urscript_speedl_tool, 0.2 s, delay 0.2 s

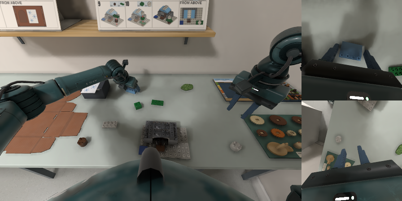R 290 302 247, 1 100 1, -63 0 78, 35. L -111 438 529, 19 87 46, 92 1 -39, 77. Base. Head 0 46. Camera 458, 0 72 70, 100 0 0

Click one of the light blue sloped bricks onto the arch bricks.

speedl(in_tool([0.000, 0.000, 0.000, 0.00, 0.00, 0.00]), a=5) # right
rq_move(173) # right
speedl(in_tool([0.000, 0.000, 0.000, -0.01, 0.00, 0.02]), a=5) # left
rq_move(76) # left
set_base([0.000, 0.000, 0.00])
set_head([0.00, 0.00])
